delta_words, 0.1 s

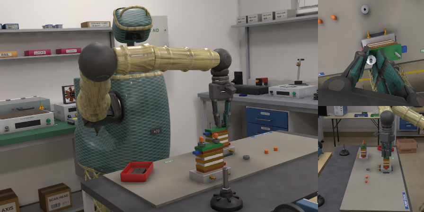R 221 279 1371, 0 100 1, -100 0 -10, 19. Camera 410, -1 15 99, 100 6 0

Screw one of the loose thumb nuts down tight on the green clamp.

R up 1 cw 27 close 19
